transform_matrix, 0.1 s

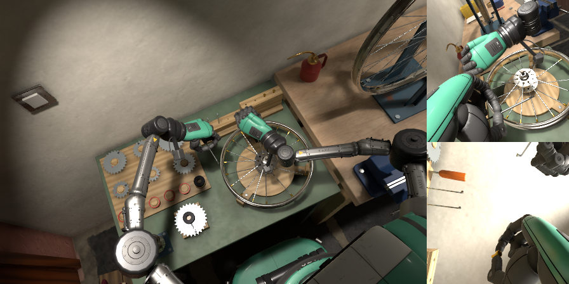R 612 -84 224, 85 -37 -36, 49 81 33, 0, tips 18 35 106, 19 55 107, 7 45 64, -10 42 58, -22 41 52. L 536 91 246, -21 -8 -98, -11 99 -5, 0, tips 18 -39 106, 20 -52 108, 6 -44 64, -10 -42 58, -22 -41 52. Base. Camera 138 137 1181, 40 -6 -91, -40 -91 -11
right matrix: -0.170 0.491 0.854 0.612 0.461 0.806 -0.372 -0.084 -0.871 0.331 -0.364 0.224; gripper: 0.000; thumb: 0.018 0.035 0.106; index: 0.019 0.055 0.107; middle: 0.007 0.045 0.064; ring: -0.010 0.042 0.058; little: -0.022 0.041 0.052
left matrix: -0.972 -0.107 -0.208 0.536 -0.094 0.993 -0.075 0.091 0.215 -0.054 -0.975 0.246; gripper: 0.000; thumb: 0.018 -0.039 0.106; index: 0.020 -0.052 0.108; middle: 0.006 -0.044 0.064; ring: -0.010 -0.042 0.058; little: -0.022 -0.041 0.052
base: 0.000 0.000 0.000

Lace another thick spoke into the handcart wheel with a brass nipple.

right matrix: -0.105 0.315 0.943 0.579 0.303 0.914 -0.271 -0.058 -0.947 0.257 -0.191 0.238; gripper: 0.001; thumb: 0.018 0.038 0.104; index: 0.020 0.052 0.106; ring: -0.010 0.041 0.058; little: -0.021 0.040 0.052
left matrix: -0.972 -0.108 -0.207 0.536 -0.094 0.993 -0.076 0.091 0.214 -0.055 -0.975 0.246; thumb: 0.018 -0.042 0.105; index: 0.020 -0.049 0.106; ring: -0.011 -0.042 0.058; little: -0.021 -0.041 0.052
